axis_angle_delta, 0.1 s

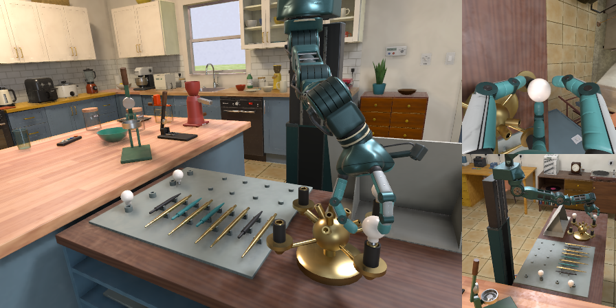R 673 312 176, 43 26 -87, 82 -51 25, 53, tips 0 -34 153, 30 17 153, -30 18 152. Base. Camera 1201 335 481, -82 -48 -31, -49 87 -6

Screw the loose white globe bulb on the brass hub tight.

position: 0.0 0.0 0.0; rotation: -0.70 -0.19 -0.69 0.1; gripper: 4.4; thumb: 0.0 0.5 0.0; index: -0.4 -0.2 0.0; middle: 0.3 -0.2 0.0
base: 0.0 0.0 0.0
